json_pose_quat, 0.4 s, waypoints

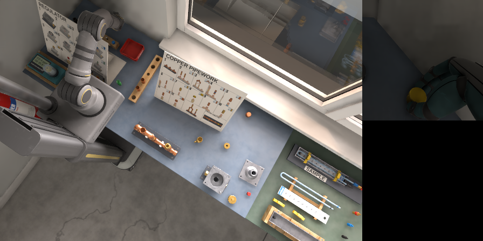R 524 250 16, -16 33 -93, 90 43 0, 22, tips 12 22 104, 18 57 105, 3 57 105. Base. Camera 38 -504 1176, 17 9 -98, 53 -85 2
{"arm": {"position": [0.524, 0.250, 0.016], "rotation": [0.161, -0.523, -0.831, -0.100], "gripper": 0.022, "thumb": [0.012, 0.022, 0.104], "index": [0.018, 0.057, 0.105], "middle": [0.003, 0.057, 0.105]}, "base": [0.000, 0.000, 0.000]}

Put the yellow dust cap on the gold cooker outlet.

{"arm": {"position": [0.523, 0.243, 0.044], "rotation": [0.159, -0.552, -0.812, -0.107], "gripper": 0.007, "thumb": [0.013, 0.027, 0.103], "index": [0.017, 0.052, 0.104], "middle": [0.003, 0.055, 0.104]}}
